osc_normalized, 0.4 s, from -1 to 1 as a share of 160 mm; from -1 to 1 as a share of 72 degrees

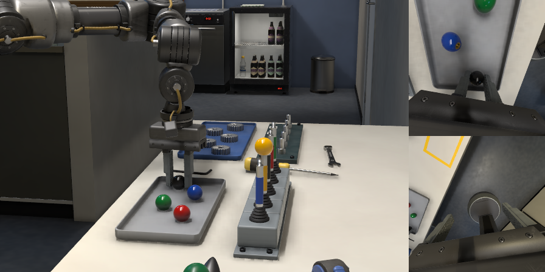R 456 19 272, 0 0 -100, 0 -100 0, 110. L 306 541 22, 0 1 -100, -81 -58 -1, 31. Camera 1467 -195 456, -80 55 -24, 57 82 -1

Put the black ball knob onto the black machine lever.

[0.000, 0.000, 0.000, 0.000, 0.000, 0.000, -1.00, 0.035, 0.007, 0.084, 0.000, 0.000, 0.112, 0.61]
